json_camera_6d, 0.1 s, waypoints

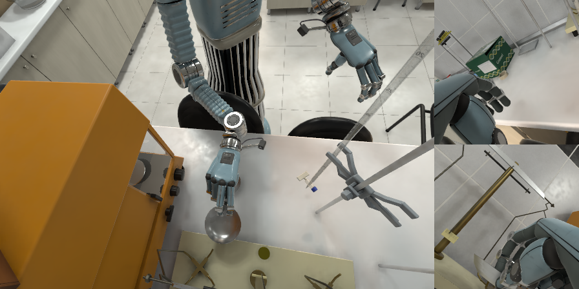R 24 173 596, -4 91 40, -25 38 -89, 0, tips 16 80 126, 26 94 127, 6 94 126, -10 64 58, -22 62 51. L 396 -188 660, 14 44 89, -53 -72 44, 108, tips 16 -23 126, 25 -155 127, 7 -155 127, -11 -156 122, -28 -156 103. Camera 1651, -14 -44 -89
{"right": {"position": [0.024, 0.173, 0.596], "rotation": [0.967, 0.138, -0.213, -0.251, 0.382, -0.890], "gripper": 0.000, "thumb": [0.016, 0.080, 0.126], "index": [0.026, 0.094, 0.127], "middle": [0.006, 0.094, 0.126], "ring": [-0.010, 0.064, 0.058], "little": [-0.022, 0.062, 0.051]}, "left": {"position": [0.396, -0.188, 0.660], "rotation": [-0.836, 0.534, -0.130, -0.530, -0.722, 0.445], "gripper": 0.108, "thumb": [0.016, -0.023, 0.126], "index": [0.025, -0.155, 0.127], "middle": [0.007, -0.155, 0.127], "ring": [-0.011, -0.156, 0.122], "little": [-0.028, -0.156, 0.103]}}

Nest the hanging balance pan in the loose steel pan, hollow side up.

{"right": {"position": [0.026, 0.119, 0.637], "rotation": [0.989, 0.000, -0.145, -0.128, 0.469, -0.874], "gripper": 0.000, "thumb": [0.018, 0.097, 0.117], "index": [0.022, 0.084, 0.123], "middle": [0.006, 0.083, 0.122], "ring": [-0.010, 0.064, 0.058], "little": [-0.021, 0.062, 0.051]}, "left": {"position": [0.395, -0.188, 0.660], "rotation": [-0.836, 0.533, -0.129, -0.529, -0.722, 0.446], "gripper": 0.108, "thumb": [0.016, -0.023, 0.126], "index": [0.025, -0.155, 0.127], "middle": [0.007, -0.155, 0.127], "ring": [-0.011, -0.156, 0.122], "little": [-0.028, -0.156, 0.103]}}
